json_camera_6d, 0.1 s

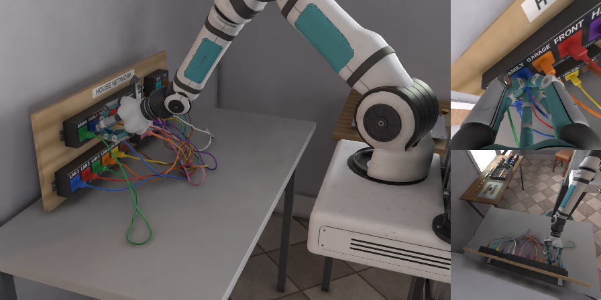R -327 -61 1371, -85 28 45, 41 88 23, 9, tips 0 -10 145, 14 -2 146, 6 13 146, -6 13 146, -13 -2 147. Base. Camera 707, 3 -91 -41
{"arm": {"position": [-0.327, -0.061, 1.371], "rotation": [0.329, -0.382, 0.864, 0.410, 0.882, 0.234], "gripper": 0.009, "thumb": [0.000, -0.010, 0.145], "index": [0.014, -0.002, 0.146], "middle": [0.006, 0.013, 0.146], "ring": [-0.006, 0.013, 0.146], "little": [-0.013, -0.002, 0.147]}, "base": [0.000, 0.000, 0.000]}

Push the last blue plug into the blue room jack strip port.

{"arm": {"position": [-0.339, -0.067, 1.373], "rotation": [0.326, -0.385, 0.863, 0.391, 0.886, 0.247], "gripper": 0.000, "thumb": [0.000, -0.007, 0.143], "index": [0.006, -0.002, 0.142], "middle": [0.003, 0.005, 0.142], "ring": [-0.002, 0.004, 0.142], "little": [-0.005, -0.001, 0.143]}, "base": [0.000, 0.000, -0.001]}
